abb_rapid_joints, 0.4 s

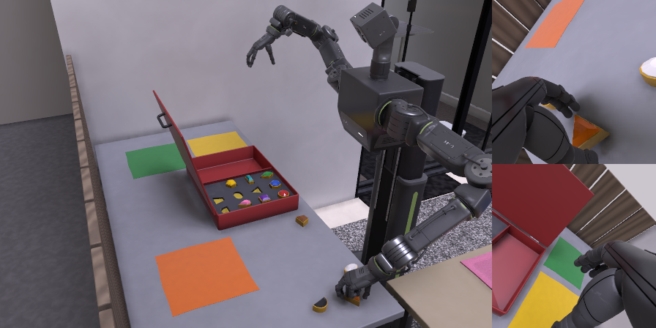R joints 47 109 -9 122 -73 82 -152, 352 -379 439, 0 0 -100, 100 0 0, 81, tips 13 -10 103, 18 89 104, 3 89 105, -11 90 102, -24 88 86. L joints 95 101 -130 99 114 -24 -47, 357 495 25, 0 1 -100, -93 37 1, 50, tips 12 -8 105, 20 -70 105, 6 -70 105, -8 -33 56, -18 -33 50. Torso joints 731. Base. Camera 861 1223 951, -22 -83 -51, -96 27 -2
T_ROB_R: MoveAbsJ [46.7,109.2,-8.5,121.9,-72.8,81.6,-152.5], vmax, fine, tool0;
T_ROB_R: g_MoveTo 80.6;
T_ROB_R: Set_thumb [12.5,-10.3,103.3];
T_ROB_R: Set_index [17.8,89.0,104.3];
T_ROB_R: Set_middle [3.3,89.5,105.3];
T_ROB_R: Set_ring [-10.5,89.9,102.2];
T_ROB_R: Set_little [-23.7,87.8,85.8];
T_ROB_L: MoveAbsJ [95.2,101.3,-130.4,99.3,114.0,-23.7,-46.9], vmax, fine, tool0;
T_ROB_L: g_MoveTo 49.8;
T_ROB_L: Set_thumb [12.2,-8.0,104.8];
T_ROB_L: Set_index [20.0,-70.5,105.2];
T_ROB_L: Set_middle [5.7,-70.3,105.0];
T_ROB_L: Set_ring [-8.5,-33.4,55.5];
T_ROB_L: Set_little [-17.6,-33.0,49.8];
Set_torso [731.1];
Set_base [0.0,0.0,0.0];

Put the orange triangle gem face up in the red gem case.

T_ROB_R: MoveAbsJ [46.6,109.2,-8.4,121.8,-72.8,81.6,-152.5], vmax, fine, tool0;
T_ROB_L: MoveAbsJ [93.2,100.1,-130.4,98.5,116.6,-21.8,-49.1], vmax, fine, tool0;
T_ROB_L: g_MoveTo 49.9;
T_ROB_L: Set_thumb [12.3,-7.8,104.8];
T_ROB_L: Set_index [19.9,-70.2,105.2];
T_ROB_L: Set_middle [5.6,-70.4,105.0];
T_ROB_L: Set_ring [-8.5,-33.5,54.9];
T_ROB_L: Set_little [-18.2,-33.0,49.3];
